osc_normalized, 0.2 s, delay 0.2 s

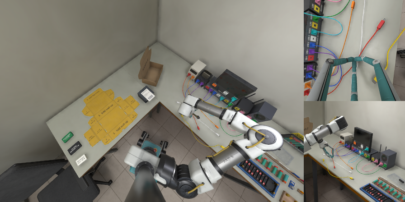R 539 -207 46, 38 -39 -84, -57 62 -54, 0, tips 0 -6 200, 5 2 200, -5 2 200. Base. Camera 163 17 930, 34 16 -93, 42 -91 0

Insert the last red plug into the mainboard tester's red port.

[-0.084, -0.038, -0.014, -0.007, -0.002, -0.021, 0.99, 0.000, 0.000, 0.000, 0.000, 0.000, 0.000, 0.000, 0.000, 0.000, 0.000, 0.000, 0.000]
